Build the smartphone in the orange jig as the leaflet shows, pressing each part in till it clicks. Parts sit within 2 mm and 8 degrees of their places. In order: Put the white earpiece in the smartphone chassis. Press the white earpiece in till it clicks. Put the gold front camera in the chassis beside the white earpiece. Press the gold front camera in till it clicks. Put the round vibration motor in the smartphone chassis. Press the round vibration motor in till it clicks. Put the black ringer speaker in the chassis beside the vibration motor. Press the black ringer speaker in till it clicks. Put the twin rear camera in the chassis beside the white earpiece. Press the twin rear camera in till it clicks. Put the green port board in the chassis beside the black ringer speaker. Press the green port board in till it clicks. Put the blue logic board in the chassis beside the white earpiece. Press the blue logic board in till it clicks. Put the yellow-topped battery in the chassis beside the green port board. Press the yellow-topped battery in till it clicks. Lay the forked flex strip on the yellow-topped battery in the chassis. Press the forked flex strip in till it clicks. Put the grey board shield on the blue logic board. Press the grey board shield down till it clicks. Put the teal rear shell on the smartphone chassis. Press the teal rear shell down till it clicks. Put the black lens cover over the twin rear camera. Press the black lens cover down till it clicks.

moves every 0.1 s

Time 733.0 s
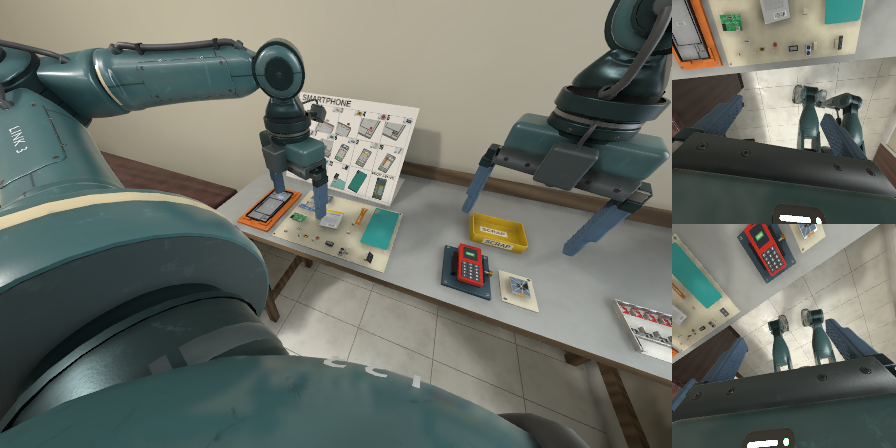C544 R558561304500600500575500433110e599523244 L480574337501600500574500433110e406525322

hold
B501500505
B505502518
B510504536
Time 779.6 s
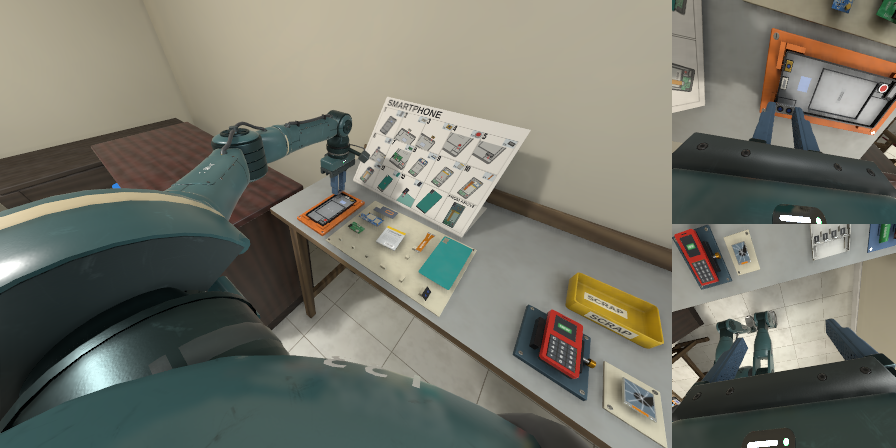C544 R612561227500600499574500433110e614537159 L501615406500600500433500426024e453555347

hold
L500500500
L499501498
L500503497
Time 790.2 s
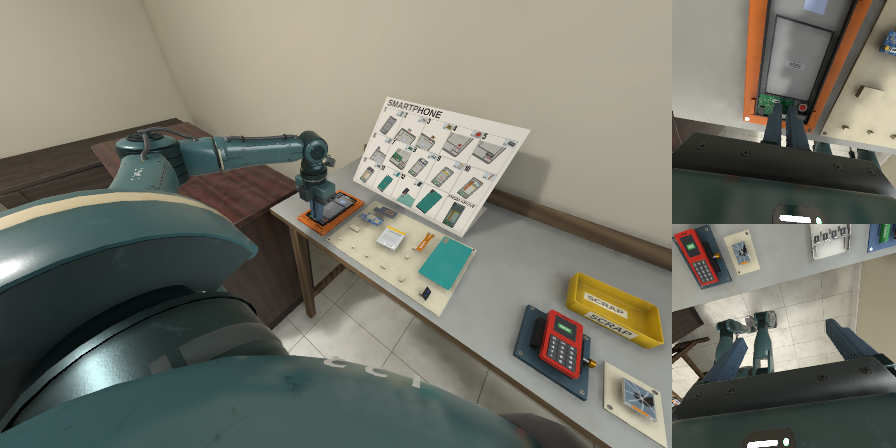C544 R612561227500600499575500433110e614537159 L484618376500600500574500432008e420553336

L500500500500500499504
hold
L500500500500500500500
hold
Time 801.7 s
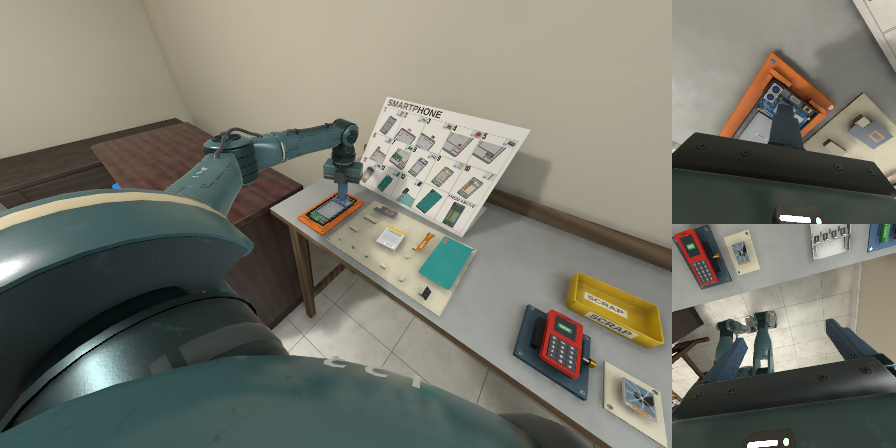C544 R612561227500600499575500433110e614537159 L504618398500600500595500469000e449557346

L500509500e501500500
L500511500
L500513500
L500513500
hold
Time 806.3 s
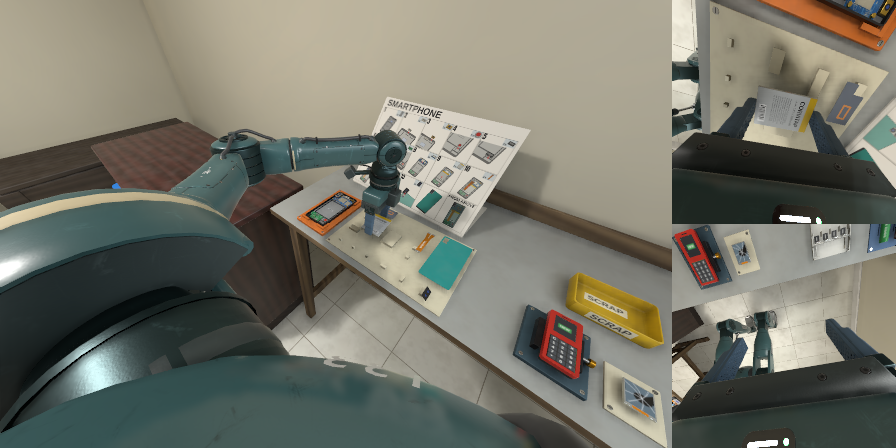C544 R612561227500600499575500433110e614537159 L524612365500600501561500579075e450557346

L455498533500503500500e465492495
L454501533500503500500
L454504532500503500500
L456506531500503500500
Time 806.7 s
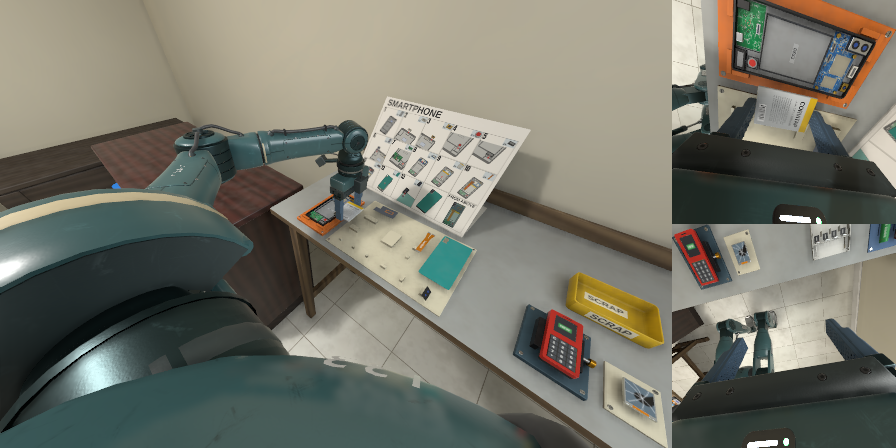C544 R612561227500600499574500433110e614537159 L505612378500600500565500576075e437555344

L465506526500503500500
L475505518
L486504509
hold
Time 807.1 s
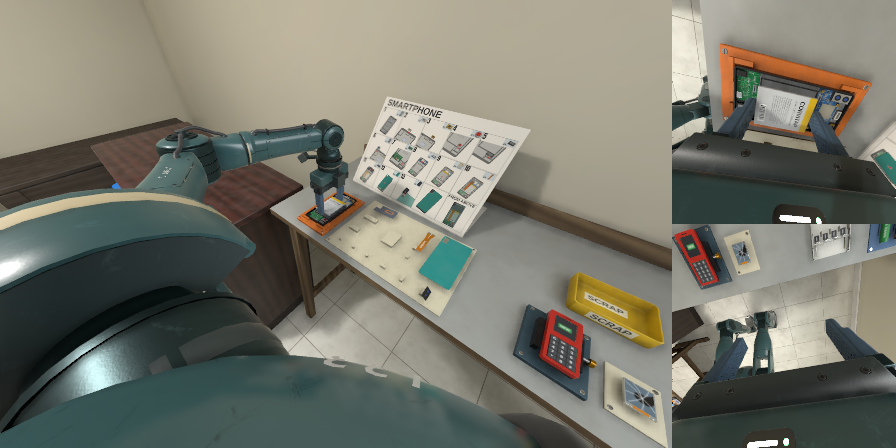C544 R612561227500600499574500433110e614537159 L494615386501600500567500574075e432555342

L500500501
hold
hold
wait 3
L501499499
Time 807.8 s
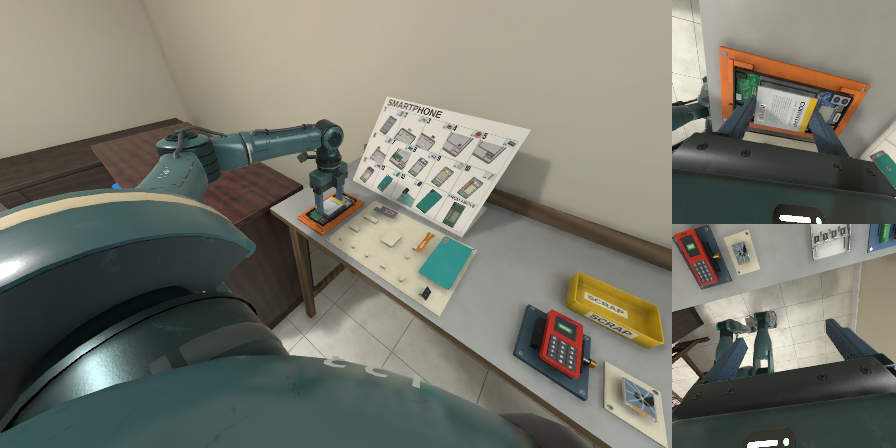C544 R612561227500600499575500433110e614537159 L494615386500600500567500574075e432555342

hold
hold
hold
L500506501
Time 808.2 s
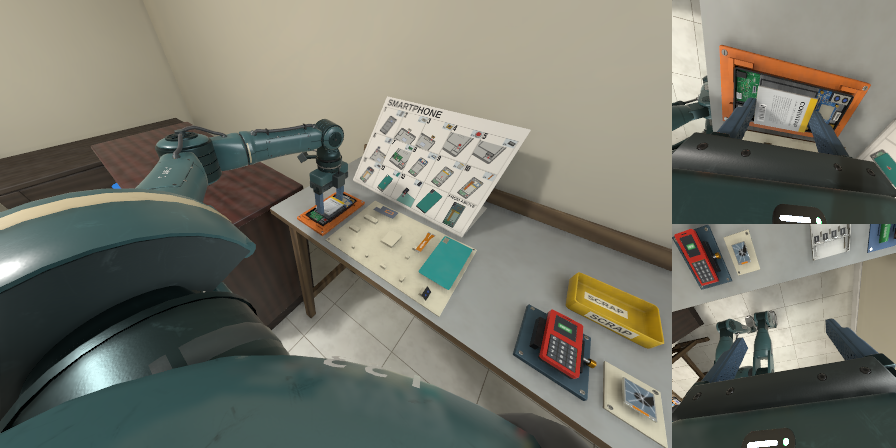C544 R612561227500600499575500433110e614537159 L494615386500600500567500574075e432555342

L500510502
L499509502
L499505501
hold
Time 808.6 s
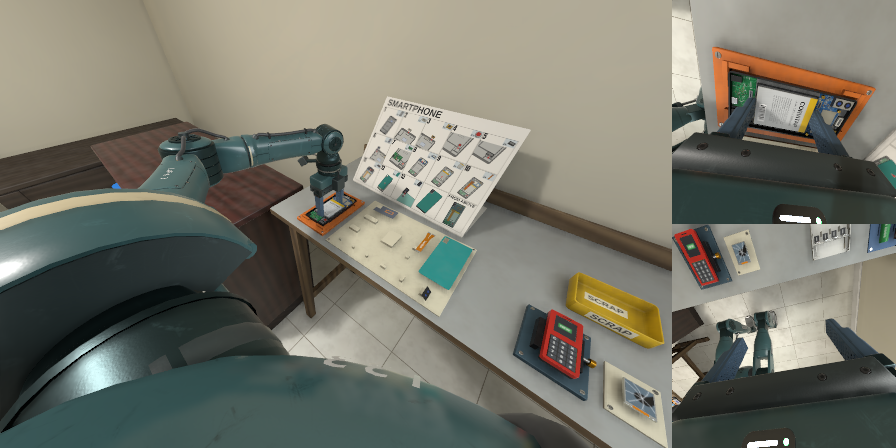C544 R612561227500600499575500433110e614537159 L494618387500600500567500574075e433556342

hold
hold
L500500500500500500503
hold
hold
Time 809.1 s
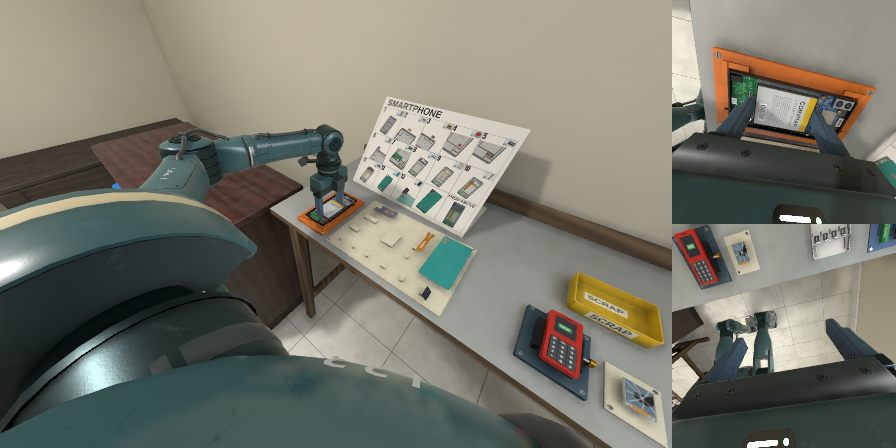C544 R612561227500600499574500433110e614537159 L494618387500600500567500574078e433556342

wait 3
L500497500
L500495500500500500460
L501496500500500500460
L500499500500500500460
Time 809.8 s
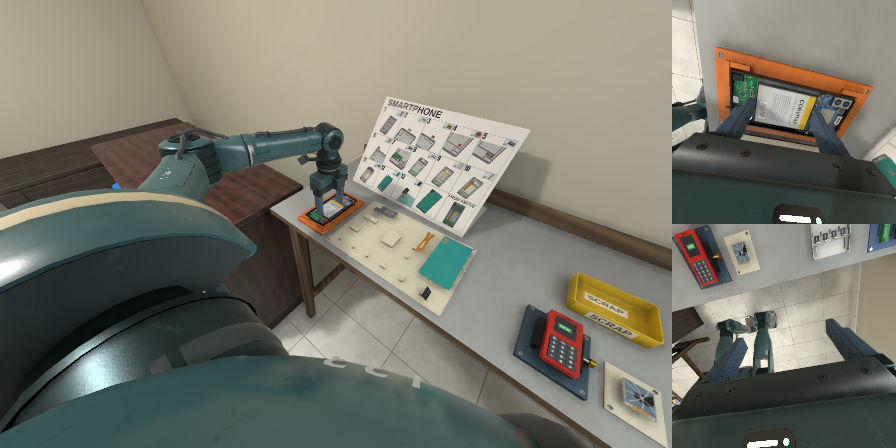C544 R612561227500600499574500433110e614537159 L494616387500600500567500574078e433556342

L500500500
hold
hold
L500500500500500500460
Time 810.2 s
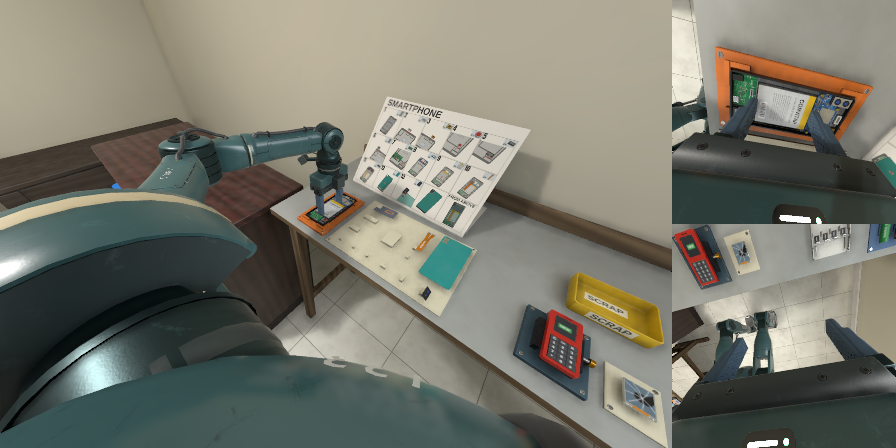C544 R612561227500600499574500433110e614537159 L494616387500600500567500574067e433556342

L500500500500500500467
hold
hold
hold
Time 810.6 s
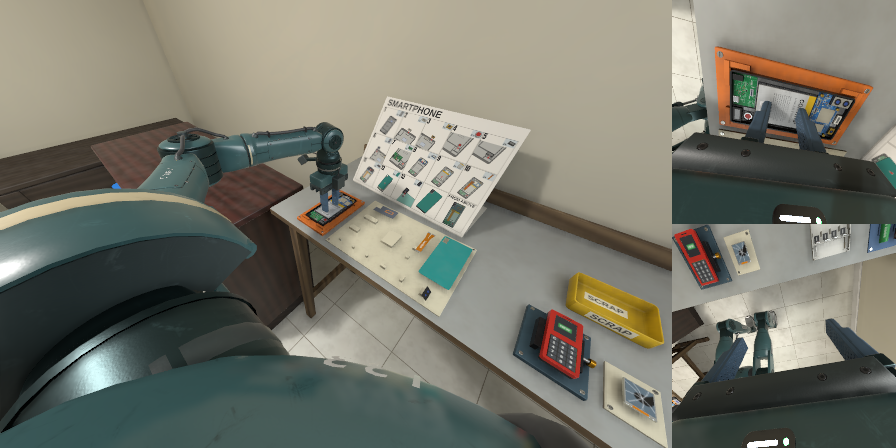C544 R612561227500600499574500433110e614537159 L494616387500600500567500574034e433556342

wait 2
L500501500
L500502500
L501504500
L501504500
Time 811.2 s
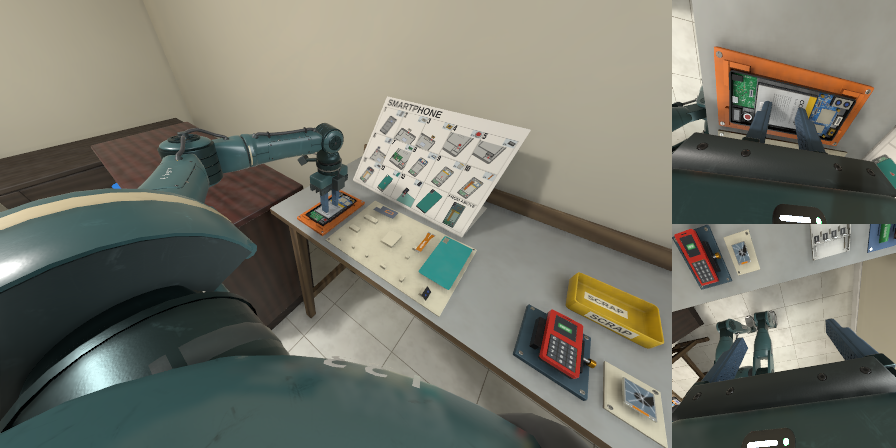C544 R612561227500600499575500433110e614537159 L494617387500600500567500574034e433556342

hold
hold
L500505500
L500508500
L499511500
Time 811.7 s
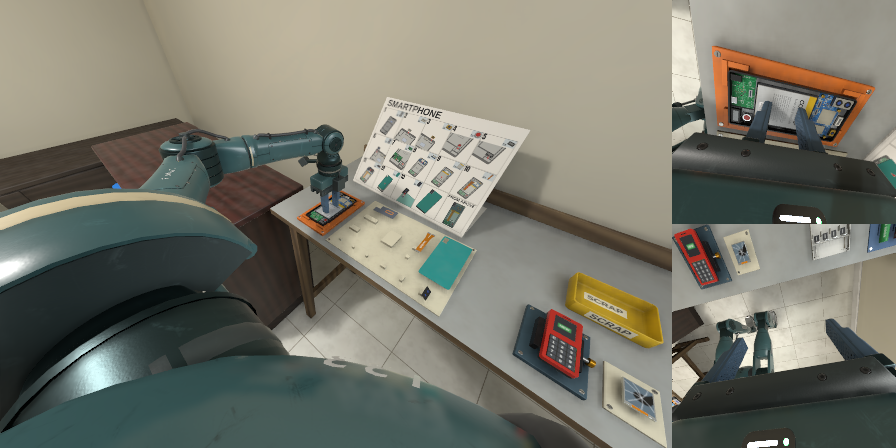C544 R612561227500600500574500433110e614537160 L494618387500600500567500574034e433556342

L500512500
L500513500
hold
hold
L500503500
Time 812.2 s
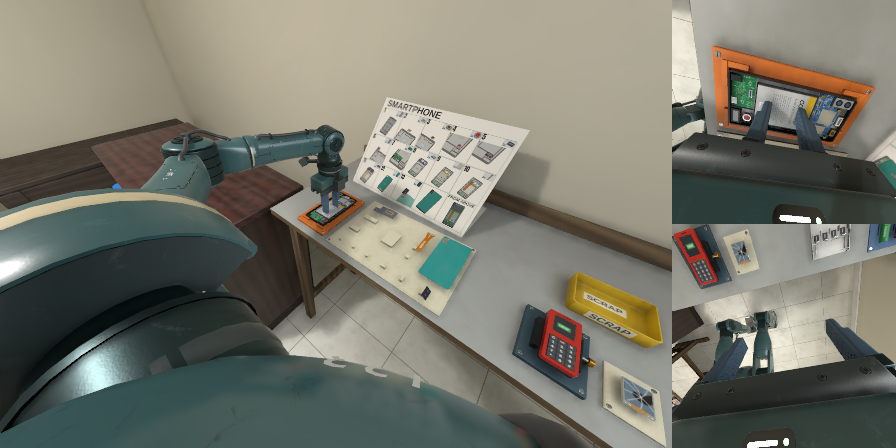C544 R612561227500600500574500433110e614537160 L494618387500600500567500574034e433557343

L500494500500501500500e498495500
L505491497500504499500e500494501
L511490494500508499488
L523493488500515499500
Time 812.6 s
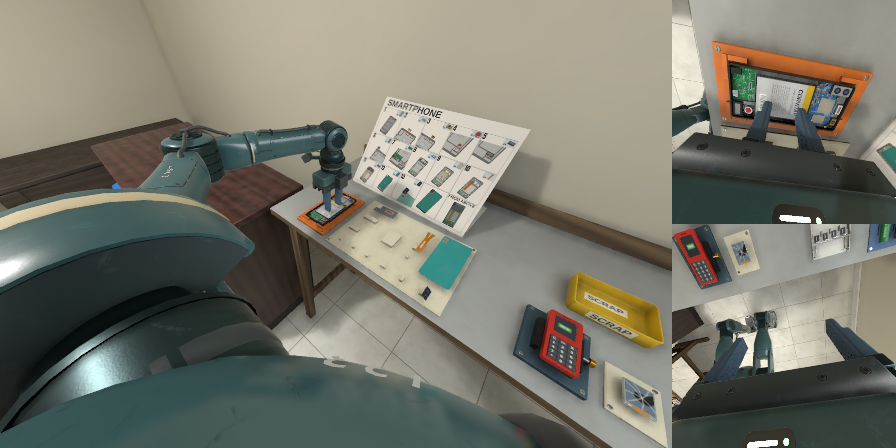C544 R612561227500600499574500433110e614537159 L497615385500600500573500569029e434555343

L534495483499522499500
L542495478499528499500
L546495477499531499500
L549496475498533499500e536499507
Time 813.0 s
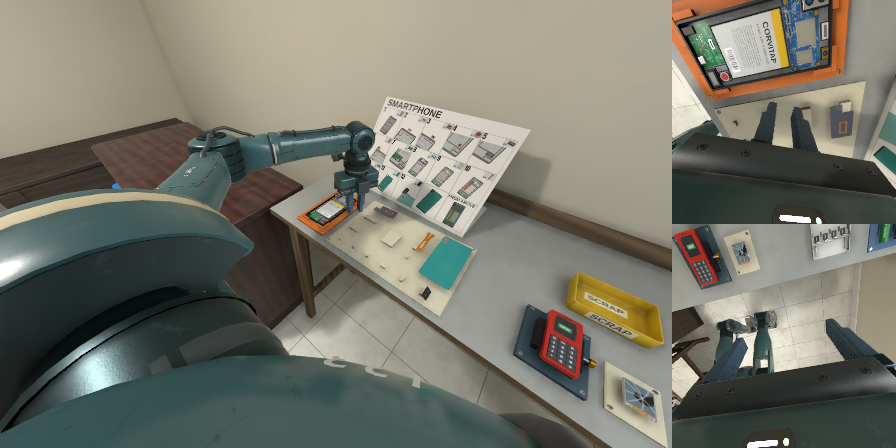C544 R612561227500600499574500433110e614537159 L515613376501600498594500534022e443556345

L549498476498532499500
L548500476499532499500
L548501475499533499500
L548502475499532500500
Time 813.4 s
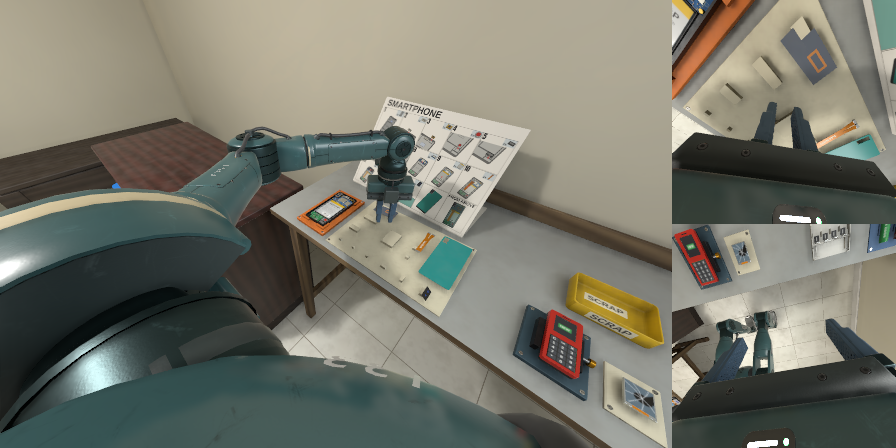C544 R612561227500600499575500433110e614537159 L533613367500600496600499493022e460557347

L548503476498532500500
L548505476498533500500
L546506477499532500500
L538505480500526500500e540499489
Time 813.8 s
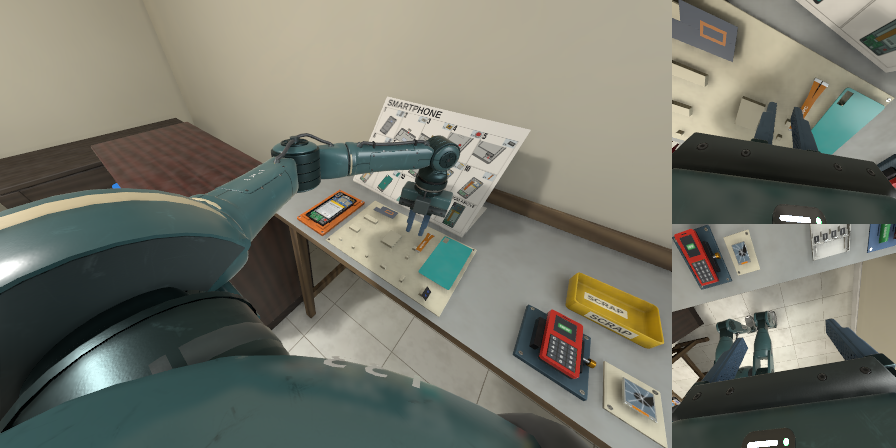C544 R612561227500600499574500433110e614537159 L552614357497600494586499450022e480558344

L528504486500519500500e529498490
L514502494500510500500e516497495
Le506501498
L500500500
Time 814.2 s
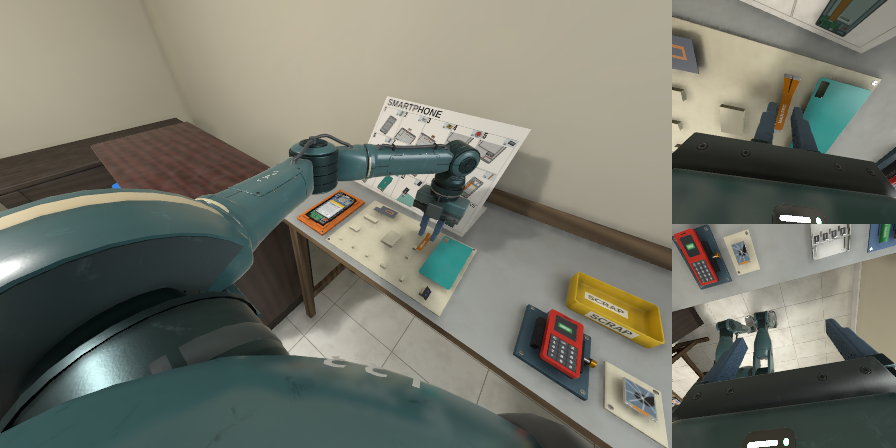C544 R612561227500600499574500433110e614537159 L560615353495600494576500435022e488558341

hold
L500501499
L500504498501500501500
L499507497501501501500
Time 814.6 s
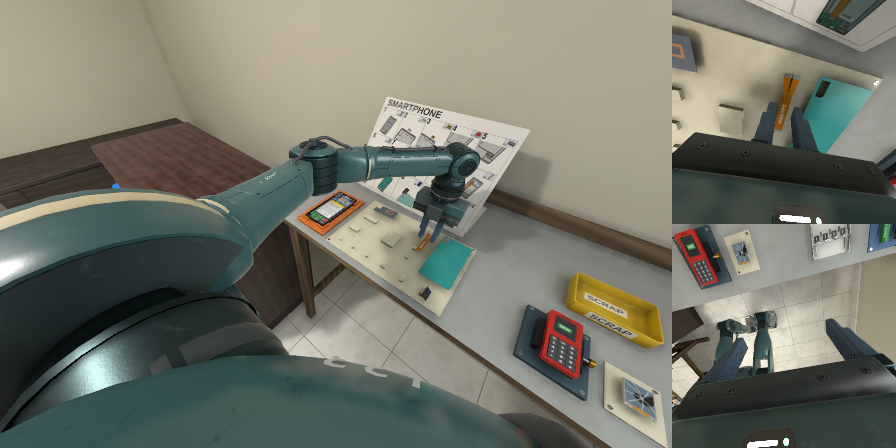C544 R612561227500600499575500433110e614537159 L560616353495600495576500435022e488558341

L499509497501501501500
L499509499
L500508500
L500505500
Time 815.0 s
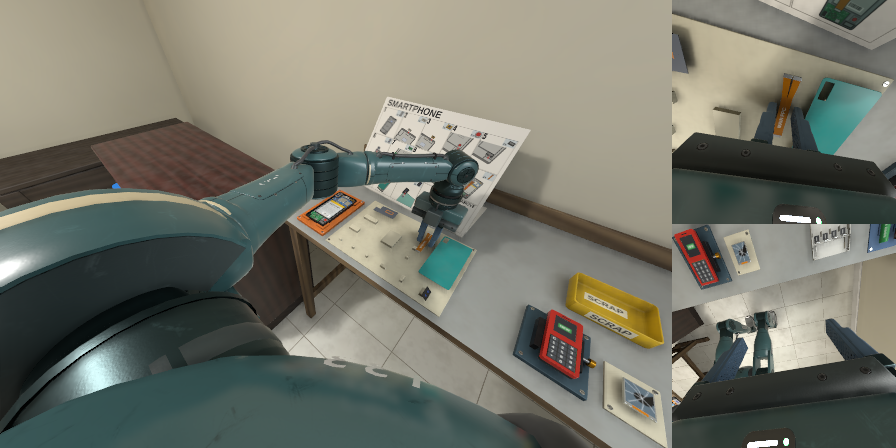C544 R612561227500600499574500433110e614537159 L559620352494600496575502434022e488560340

hold
hold
L499500500500500500490
hold
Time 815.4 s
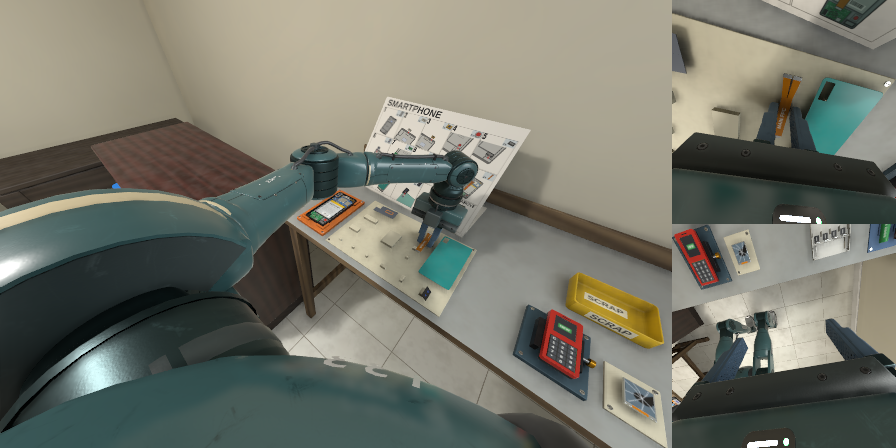C544 R612561227500600499574500433110e614537159 L559620352494600496575502434014e488560340

hold
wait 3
L500493500
L500487501
L496485503
